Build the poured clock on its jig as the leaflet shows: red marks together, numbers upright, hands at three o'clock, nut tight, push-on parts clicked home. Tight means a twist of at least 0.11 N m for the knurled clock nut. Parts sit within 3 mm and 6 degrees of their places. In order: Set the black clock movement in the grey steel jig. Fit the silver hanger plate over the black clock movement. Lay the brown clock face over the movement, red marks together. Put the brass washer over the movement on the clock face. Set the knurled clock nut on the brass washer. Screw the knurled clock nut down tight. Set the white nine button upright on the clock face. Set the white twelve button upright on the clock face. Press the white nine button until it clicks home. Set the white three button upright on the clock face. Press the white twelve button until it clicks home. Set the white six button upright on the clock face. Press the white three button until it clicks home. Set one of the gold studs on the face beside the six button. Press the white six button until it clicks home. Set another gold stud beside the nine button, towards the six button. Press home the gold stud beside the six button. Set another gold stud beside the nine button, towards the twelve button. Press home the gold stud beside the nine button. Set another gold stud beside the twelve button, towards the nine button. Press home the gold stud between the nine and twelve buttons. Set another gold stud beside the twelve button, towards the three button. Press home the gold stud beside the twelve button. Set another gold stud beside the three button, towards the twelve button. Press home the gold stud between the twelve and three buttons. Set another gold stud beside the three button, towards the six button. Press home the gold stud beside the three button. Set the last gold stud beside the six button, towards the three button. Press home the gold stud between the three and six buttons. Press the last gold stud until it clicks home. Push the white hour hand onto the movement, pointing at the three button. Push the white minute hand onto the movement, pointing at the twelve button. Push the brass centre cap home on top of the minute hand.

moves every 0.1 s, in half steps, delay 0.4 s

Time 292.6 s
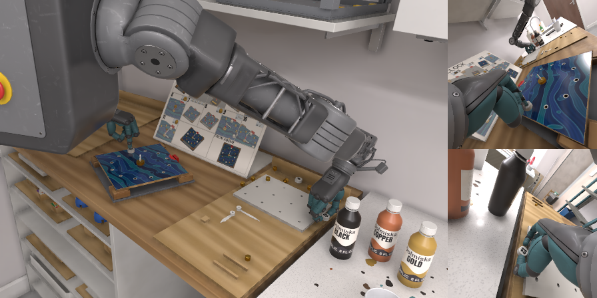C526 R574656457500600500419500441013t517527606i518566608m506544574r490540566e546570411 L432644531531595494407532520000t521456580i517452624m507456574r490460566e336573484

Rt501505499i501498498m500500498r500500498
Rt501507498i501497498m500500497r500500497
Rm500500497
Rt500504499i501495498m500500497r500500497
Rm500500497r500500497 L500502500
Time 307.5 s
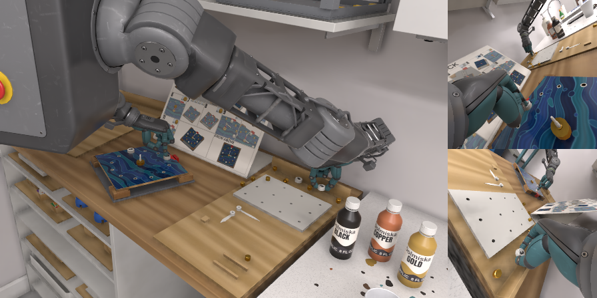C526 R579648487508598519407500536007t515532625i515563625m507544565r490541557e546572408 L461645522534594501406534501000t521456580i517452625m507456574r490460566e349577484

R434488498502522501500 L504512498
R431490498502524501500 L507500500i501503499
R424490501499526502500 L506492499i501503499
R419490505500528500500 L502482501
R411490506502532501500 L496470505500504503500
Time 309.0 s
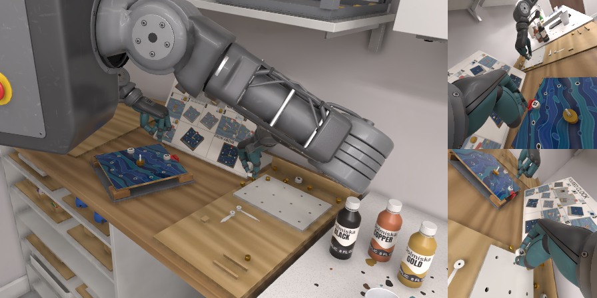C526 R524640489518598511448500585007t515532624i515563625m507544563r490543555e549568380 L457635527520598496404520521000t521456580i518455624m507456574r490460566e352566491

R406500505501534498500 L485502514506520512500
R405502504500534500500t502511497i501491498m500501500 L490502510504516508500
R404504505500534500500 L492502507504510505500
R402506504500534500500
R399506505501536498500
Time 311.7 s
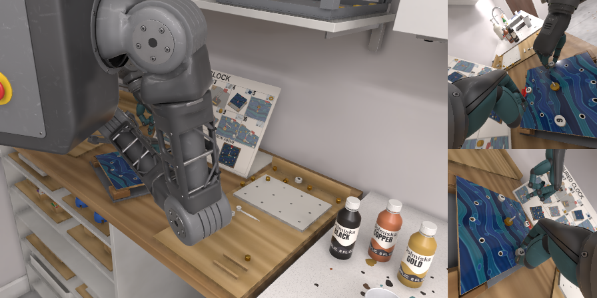C526 R454645491525597500528493596007t516533624i515564626m507545563r490543555e492609396 L449633534500600501414500552000t521456580i518455624m507456574r490460566e364560494

hold
hold
R503504500501500498500
hold
hold
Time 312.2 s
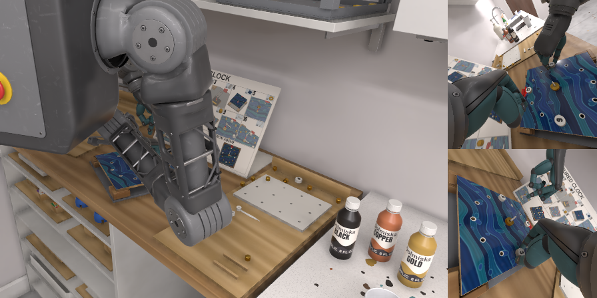C526 R454646491524597500527493596007t515532625i515564626m507545563r490543555e492609396 L449633534500600501414500552000t521456580i518455624m507456574r490460566e364560494

L500500500
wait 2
R503502500
R503498500
R503498502
hold
R500502503
R500504500
hold
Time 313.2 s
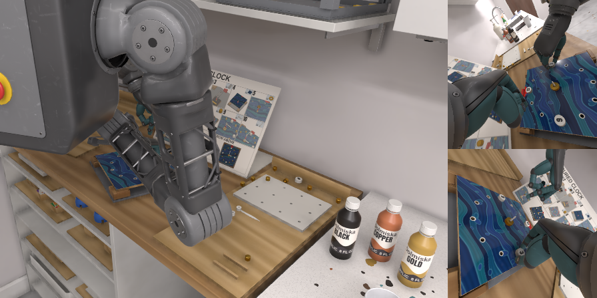C526 R454646491525597500527493596008t515532625i516564625m507545563r490543555e492609396 L449633534500600501414500552000t521456580i518455624m507456574r490460566e364560494

R500506500
hold
Rt502510497
R501506498
hold
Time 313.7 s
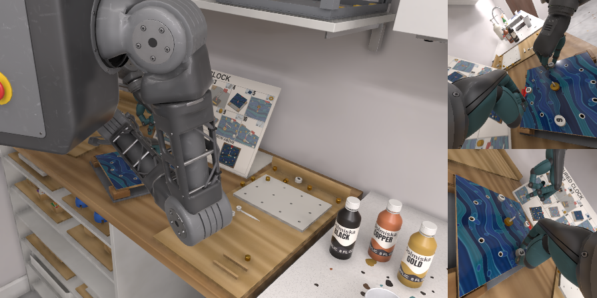C526 R454646492525597501527492596008t515532625i516563625m507545563r490543555e492609396 L449633534500600501414500552000t521456580i518455624m507456574r490460566e364560494

R501504498
R501502498
R500498500
R500498500
hold
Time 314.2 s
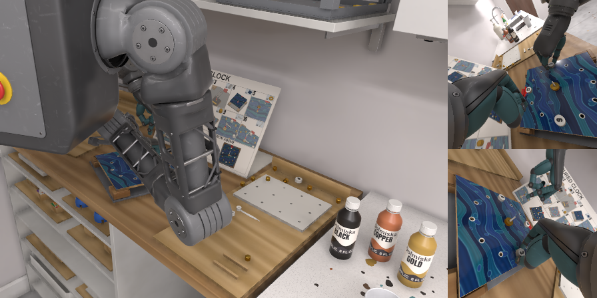C526 R454646492525597501527492596008t514532624i516563625m507545563r490543555e492609396 L449633534500600501414500552000t521456580i518455624m507456574r490460566e364560494

R502502501
hold
R500504500
R500506500
hold
hold
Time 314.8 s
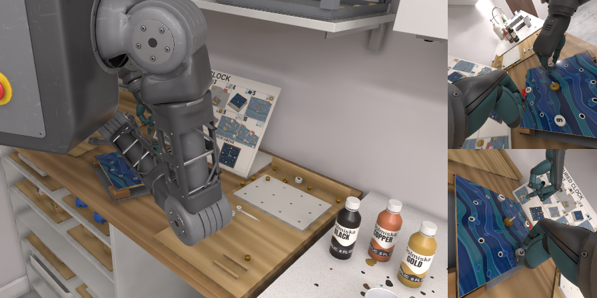C526 R454646492525597501527492596008t515532625i516563625m507545563r490543555e492609396 L449633534500600501414500552000t521456580i518455624m507456574r490460566e364560494

R501502498
R502498497
hold
hold
R498502499
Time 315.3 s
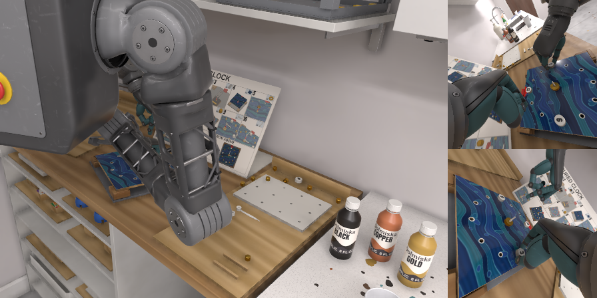C526 R454646492525597501527492596008t515532624i516563625m507545563r490543555e492609397 L449633534500600501414500552000t521456580i518455624m507456574r490460566e364560494

hold
R500504500
R500506500
hold
hold
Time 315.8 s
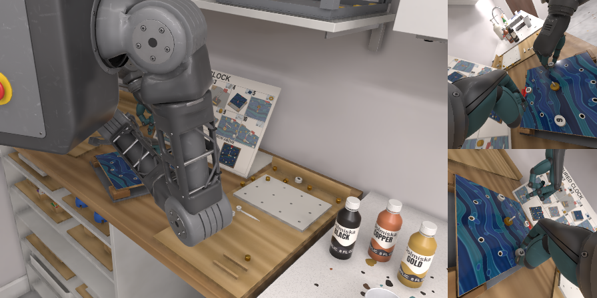C526 R454646491525597501527492596008t515532624i516563625m507545563r490543555e492609396 L449633534500600501414500552000t521456580i518455624m507456574r490460566e364560494

hold
R500502500
R500498500
R499498502
hold
R499500502
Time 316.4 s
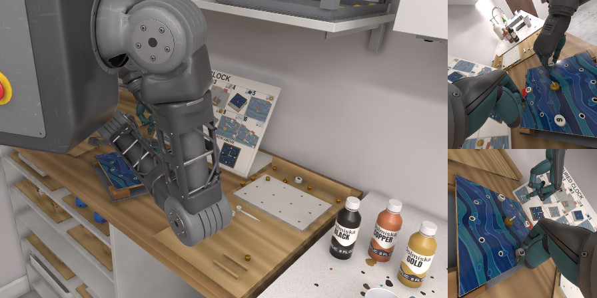C526 R454646492525597501527492596008t515532624i516563625m507545563r490543555e492609396 L449633534500600501414500552000t521456580i518455624m507456574r490460566e364560494

R500502500
R500504500
R500506500
hold
hold
hold
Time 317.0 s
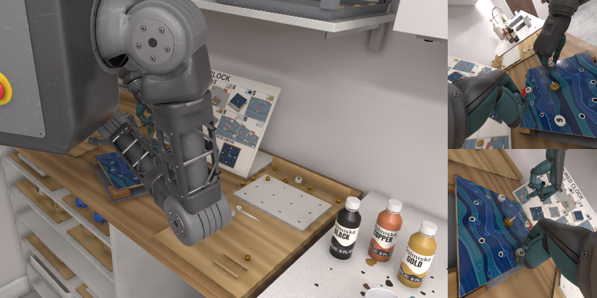C526 R454646492525597501527492596008t515532624i516563625m507545563r490543555e492609396 L449633534500600501414500552000t521456580i518455624m507456574r490460566e364560494

R503502500
R504498498t503510497i501490497
hold
R503498500
R502502501
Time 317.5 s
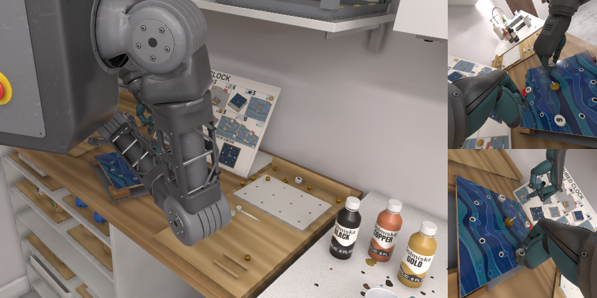C526 R454646492525597500527492596008t515532624i516563625m507545563r490543555e492609396 L449633534500600501414500552000t521456580i518455624m507456574r490460566e364560494

hold
R500504500
R500506500
hold
hold
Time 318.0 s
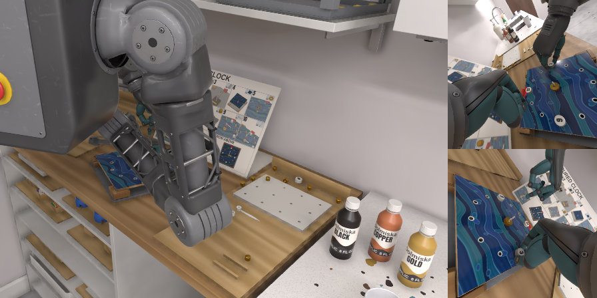C526 R455646492525597501527492596008t517532624i515563625m507545563r490543555e492609396 L449633534500600501414500552000t521456580i518455624m507456574r490460566e364560494

R500502500t500510497
R499498502
hold
hold
R500502500
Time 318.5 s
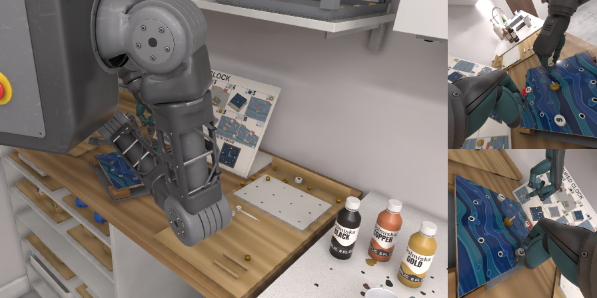C526 R454646492525597500527492596008t516532624i515563625m507545563r490543555e492609396 L449633534500600501414500552000t521456580i518455624m507456574r490460566e364560494

hold
R500504500
R500506500
hold
hold
hold
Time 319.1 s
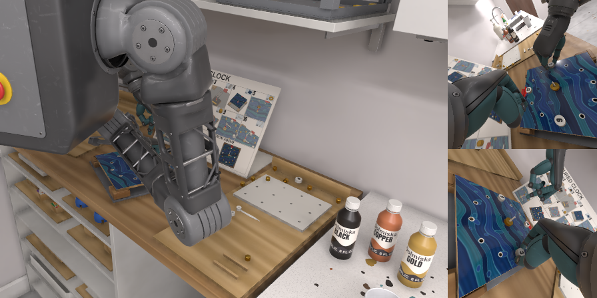C526 R454646492525597501527492596008t516532624i515563625m507545563r490543555e492609396 L449633534500600501414500552000t521456580i518455624m507456574r490460566e364560494

R500502497
R501498496
R501498496
R502498497
R501500498
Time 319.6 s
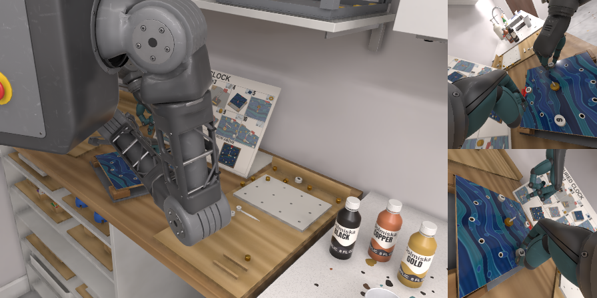C526 R454646492525597501527492596008t515532624i515563625m507545563r490543555e492609396 L449633534500600501414500552000t521456580i518455624m507456574r490460566e364560494

R500502500
R500506500
hold
hold
R500502500
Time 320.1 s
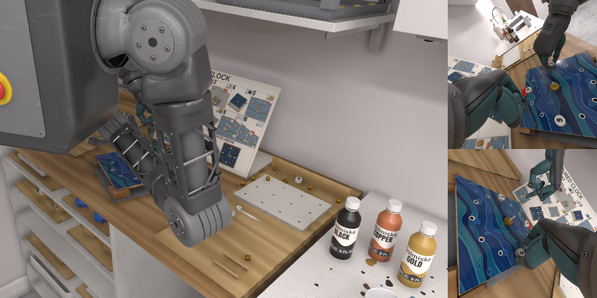C526 R454646491525597501527492596008t515532624i515563625m507545563r490543555e492609396 L449633534500600501414500552000t521456580i518455624m507456574r490460566e364560494

R499498502
hold
hold
hold
R500502500
R499504502
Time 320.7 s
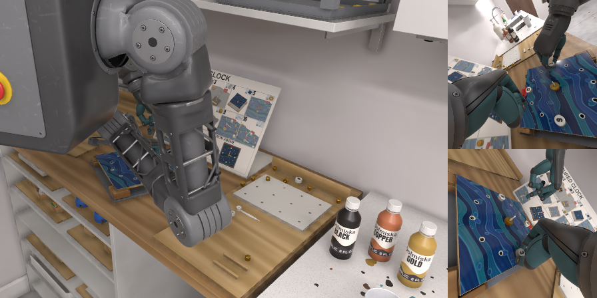C526 R454646491525597500527492596008t515532624i515563625m507545563r490543555e492609396 L449633534500600501414500552000t521456580i518455624m507456574r490460566e364560494

R498506499
hold
hold
hold
R502500501
R503498502
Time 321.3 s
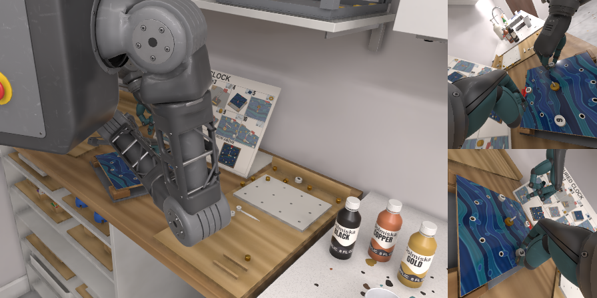C526 R454646492525597501527492596008t515532624i515563625m507545563r490543555e492609396 L449633534500600501414500552000t521456580i518455624m507456574r490460566e364560494

R503496502
R503498502
hold
R500504500
R500504500
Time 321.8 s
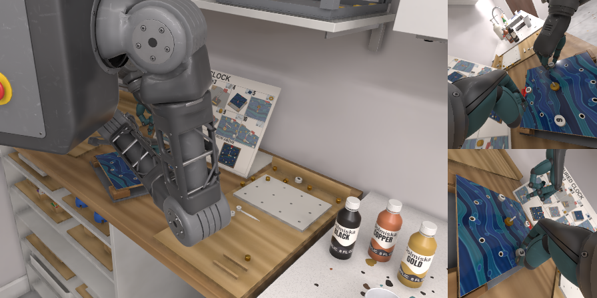C526 R454646492525597500527493596008t515532624i515563625m507545563r490543555e492609396 L449633534500600501414500552000t521456580i518455624m507456574r490460566e364560494

R500506500
hold
hold
R501500498e506500505
R501498496
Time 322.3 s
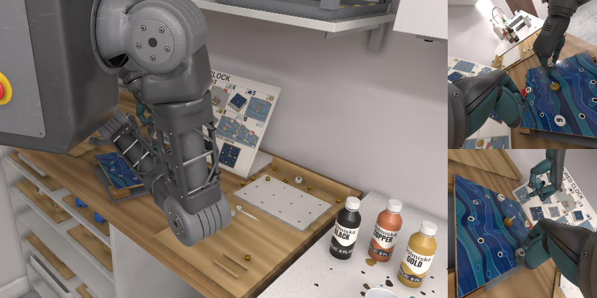C526 R455646492525597501527492596008t515532624i515563625m507545563r490543555e492609396 L449633534500600501414500552000t521456580i518455624m507456574r490460566e364560494

hold
hold
hold
R501502498
R501504498
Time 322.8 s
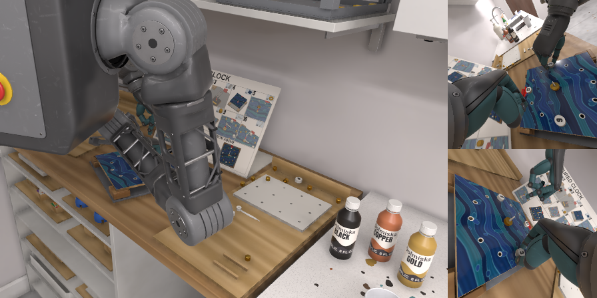C526 R455646492525597501527492596008t515532624i515563625m507545563r490543555e493609397 L449633534500600501414500552000t521456580i518455624m507456574r490460566e364560494

R500506500
hold
hold
hold
R498498499
R497494498
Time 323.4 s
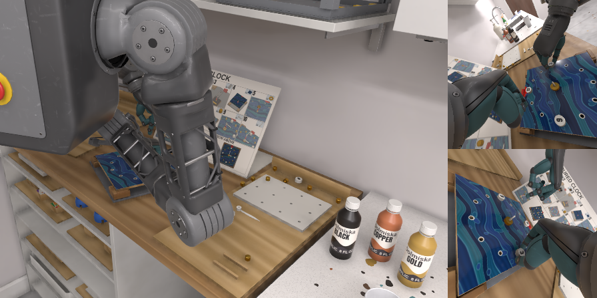C526 R455646492525597501527492596008t515532624i515563625m507545563r490543555e493609396 L449633534500600501414500552000t521456580i518455624m507456574r490460566e364560494

hold
hold
hold
hold
hold
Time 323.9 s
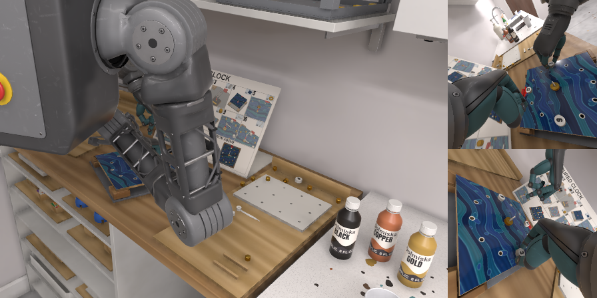C526 R454645491525597500527492596008t515532624i515563625m507545563r490543555e493609396 L449633534500600501414500552000t521456580i518455624m507456574r490460566e364560494

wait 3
R500502503
R500504503
R500506500
R500504500
hold
R500502500
hold
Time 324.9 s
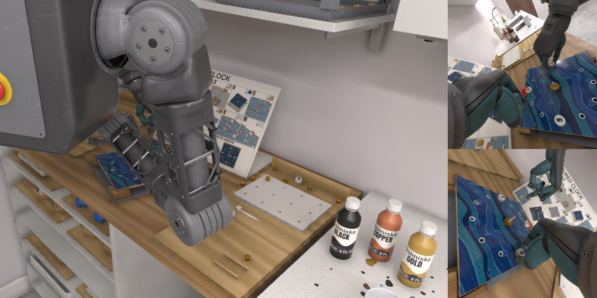C526 R454646492525597501527492596008t515532624i515563625m507545563r490543555e492609396 L449633534500600501414500552000t521456580i518455624m507456574r490460566e364560494

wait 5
R501494498
R502484497
R511476488
R521476476
R536484459
R546498449
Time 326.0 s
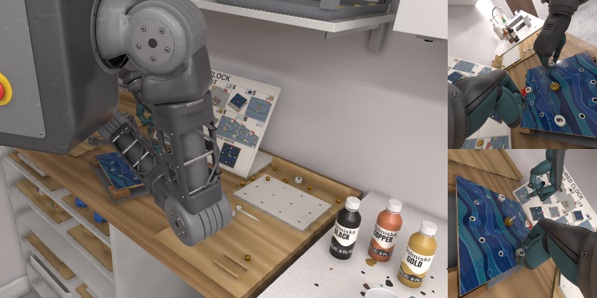C526 R454644491525597501527492596008t515532624i515563625m507545563r490543555e493609396 L449633534500600501414500552000t521456580i518455624m507456574r490460566e364560494

R549514444
R547526448e552480447
R537534458e543480460
R527536470498500499500
R515532484
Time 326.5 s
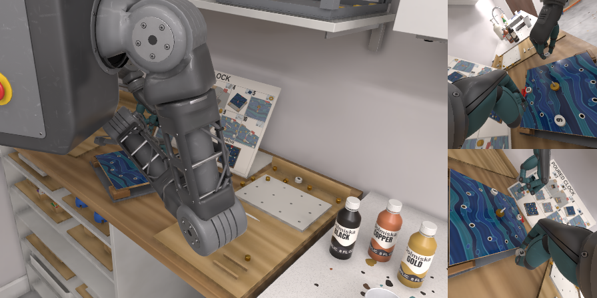C526 R462642483525597501527492596008t515532624i515563625m507545563r490543555e499608389 L449633534500600501414500552000t521456580i518455624m507456574r490460566e364560494

R508526493
hold
R500506500
hold
hold
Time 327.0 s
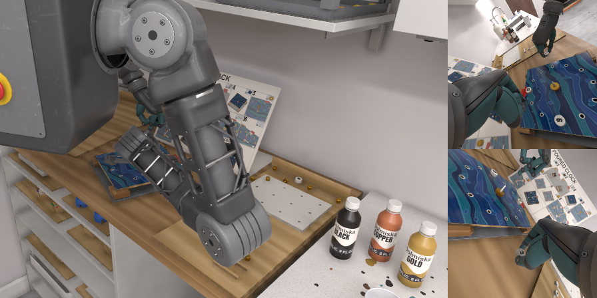C526 R469650474525597500527493596008t515532624i515563625m507545563r490543555e508604379 L449633534500600501414500552000t521456580i518455624m507456574r490460566e364560494

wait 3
R500504500
R500510500
R500512500
R500510500
R500506500
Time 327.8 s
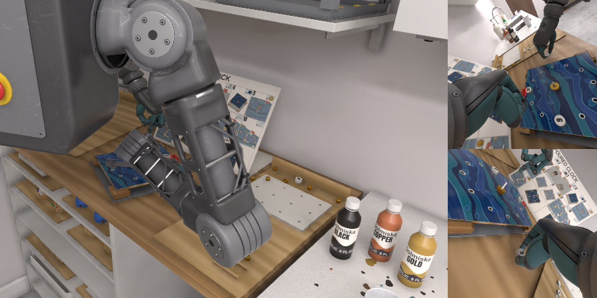C526 R469651474525597500527493596008t515532624i515563625m507545563r490543555e508604379 L449633534500600501414500552000t521456580i518455624m507456574r490460566e364560494

R498504499
hold
hold
hold
hold
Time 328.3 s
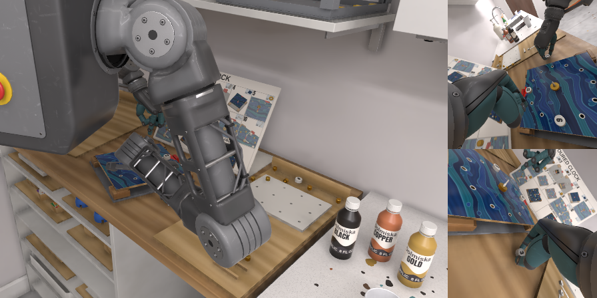C526 R469653474525597500527493596008t515532624i515563625m507545563r490543555e508604379 L449633534500600501414500552000t521456580i518455624m507456574r490460566e364560494

Ri502489497
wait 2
R502502501t500505499i500494498
Rt500501500i499500500
Rt500498500i500502500
R500498500t500496500i500504500
R498486499t500493500i500506500m500500502r500499503
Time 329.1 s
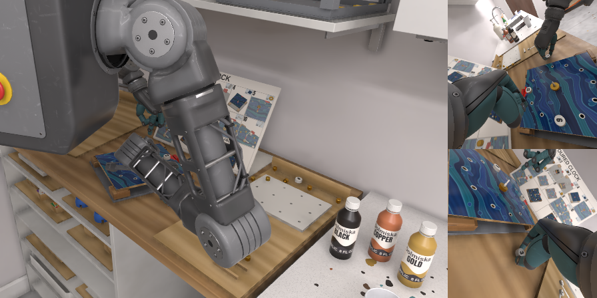C526 R469654474525597500527493596008t515532624i516563625m507545563r490543555e507604378 L449633534500600501414500552000t521456580i518455624m507456574r490460566e364560494

R500472500m500499506r500498506
R500454500i500503500r500497507
R502440501m499500506r500498506
R500432500502502501500m499500505r500500505
R500432500500502503500m500500502e506500509
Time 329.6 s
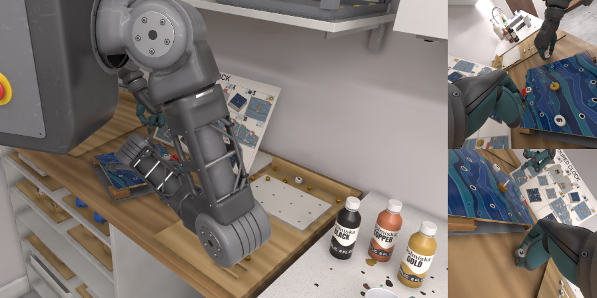C526 R469653474525597500527493596014t515527624i515567625m507545563r490543556e507604379 L449633534500600501414500552000t521456580i518455624m507456574r490460566e364560494

R501444498i500499500m500500502
R504458501500500503500m500500502r500500501
R501478498m500499503
Rm500500502
Rm500500501
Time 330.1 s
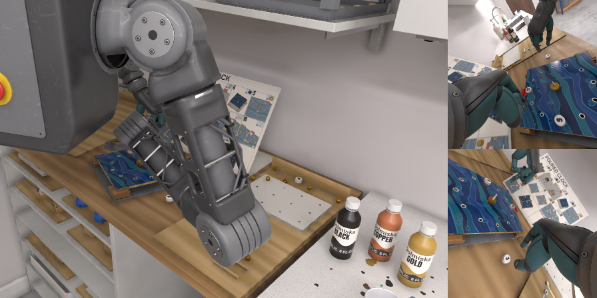C526 R469638474524597500528493596019t515524624i515571625m506544571r490540565e508604379 L449633534500600501414500552000t521456580i518455624m507456574r490460566e364560494

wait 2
Rt500496501i499505501
Rt500486502i499517502
Rt500473501i500528500
Rt500469498i500529497
Rt500477496i501520496
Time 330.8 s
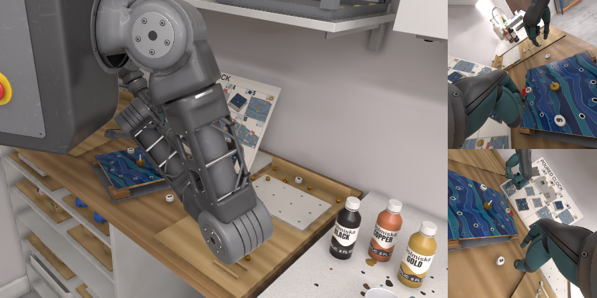C526 R470632474523597500528493596018t515524624i515570625m506544574r490540566e509604380 L449633534500600501414500552000t521456580i518455624m507456574r490460566e364560494

Rt500488497
hold
Ri500501500
hold
hold
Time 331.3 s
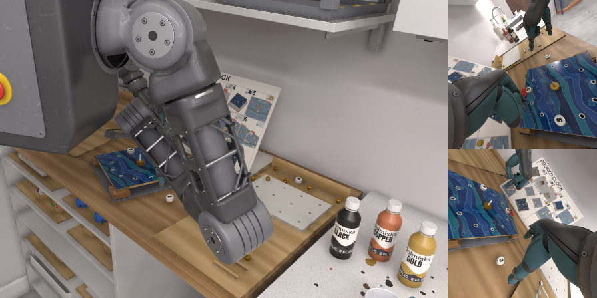C526 R470632474523597500528493596066t515492624i515602624m506544574r490540566e509604380 L449633534500600501414500552000t521456580i518455624m507456574r490460566e364560494

R503502500498502506500t500506501i500489502
R507504498499502512500t500512502i500488502
R511512496500504517500t500514501i500488501
R513524492500504520500t500512498i500488492
R513534492500504520500t500511492i500489488
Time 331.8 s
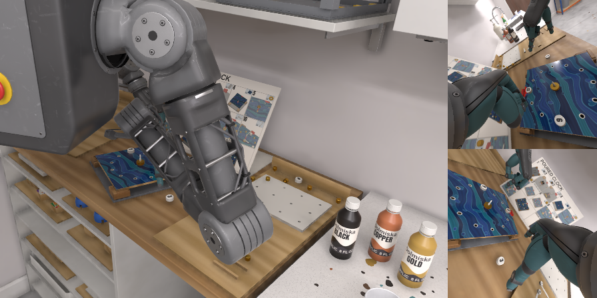C526 R470633474523597500528493596073t515488623i515606624m506544574r490540566e509604380 L449633534500600501414500552000t521456580i518455624m507456574r490460566e364560494

R512542494501504518500t501512485i501488483
R508546496502504514500t501510485i501490489
R507546498502502511500t501511489i501490494
R504540498t499503497i499500500
R503534500500500503500t500505498i500498499m500500499r500500498
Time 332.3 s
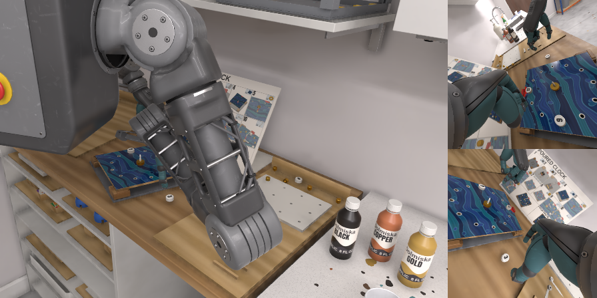C526 R472638472507600499532498595041t515508620i515583616m506544574r490540566e511602375 L449633534500600501414500552000t521456580i518455624m507456574r490460566e364560494

R500526500t501505499i501497499m500500501r500499500
R500520500t501502498m500499500r500500499
R500510500t500502499i500497500m500500501r500500501
Rt500499500i500499500
Rt500503499i500497499m500500498r500500499
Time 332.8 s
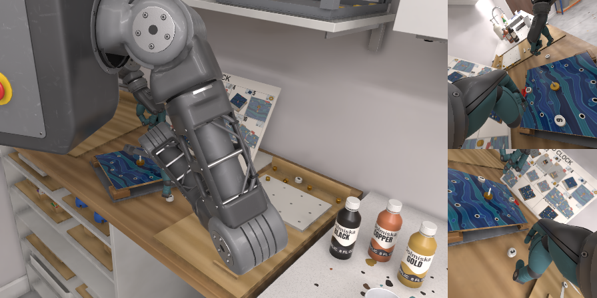C526 R473648472500600500533500594026t516519607i516575608m506544574r490540565e513600370 L449633534500600501414500552000t521456580i518455624m507456574r490460566e364560494

Rt500499500i500499500m500500499r500500501
Rt500501500i500501500m500499500
Rm500500501r500500501
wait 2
R496508505
R494518511e499504512
R493524512
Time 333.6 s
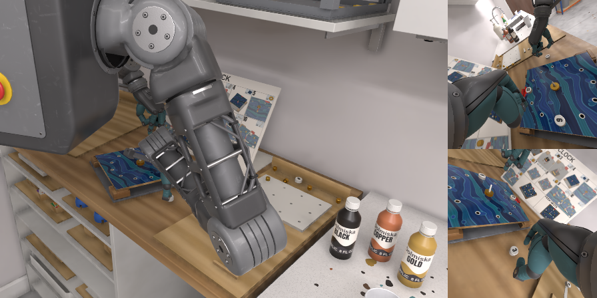C526 R473650472500600500533500594020t516522606i517571607m506543574r490540566e512600370 L449633534500600501414500552000t521456580i518455624m507456574r490460566e364560494

R493526510
R492524507
R495518504
R498508503
hold
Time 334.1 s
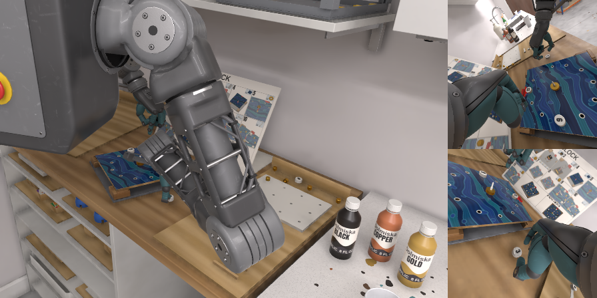C526 R472654474500600500533500594020t516523606i517571607m506543574r490540566e512601372 L449633534500600501414500552000t521456580i518455624m507456574r490460566e364560494

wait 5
R501502498t501505500i501495500
hold
hold
R500502500i500496500
Rt500501500i500496500
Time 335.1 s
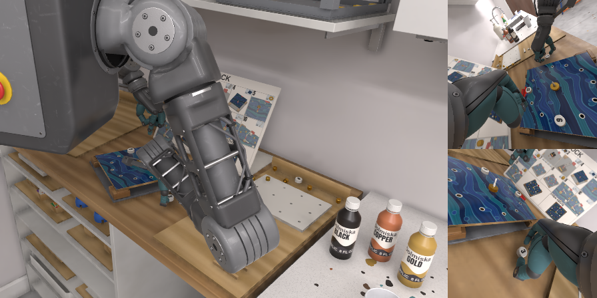C526 R471657475500600500533500594020t516523606i517571607m506543574r490540566e510602373 L449633534500600501414500552000t521456580i518455624m507456574r490460566e364560494

Rt500497500i500496500
Ri500495500
hold
Ri501495500
Ri501495500
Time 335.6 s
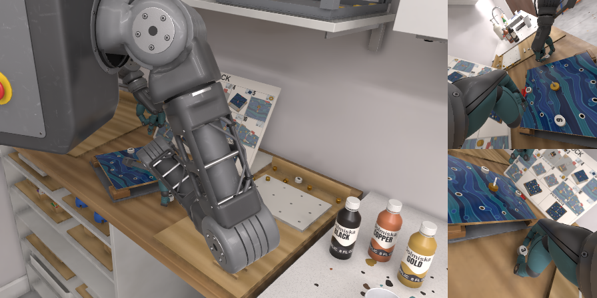C526 R471658474500600500533500594011t517528606i518565607m506543574r490540566e510602373 L449633534500600501414500552000t521456580i518455624m507456574r490460566e364560494

hold
Rt500502499i500500499
Rt500505499i500498498m500500497r500500497
Rt500506499
R500498500i500495498m500500497r500500497
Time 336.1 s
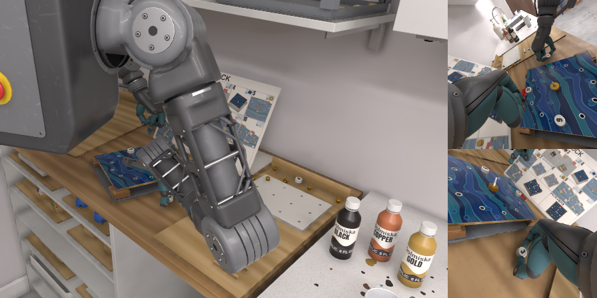C526 R471657474500600500533500594012t517524606i519559608m506543574r490540566e510602373 L449633534500600501414500552000t521456580i518455624m507456574r490460566e364560494

Ri501494498m500500497r500500497
Rm500500497r500500497
Rm500500497r500500497
hold
Rm500500497r500501497
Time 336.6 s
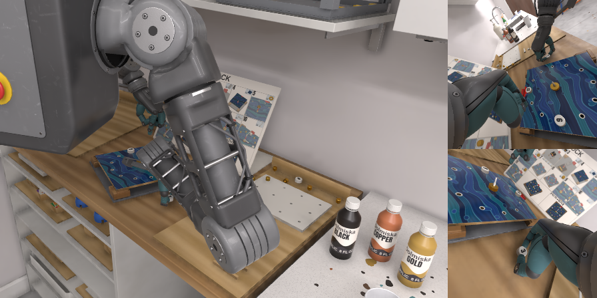C526 R471657474500600500533500594009t518528607i518560608m506544571r490540563e510602373 L449633534500600501414500552000t521456580i518455624m507456574r490460566e364560494

hold
hold
Rm500500497r500501498
hold
hold
R500490500i501494496m500501499r500501499 L491496498500496500500
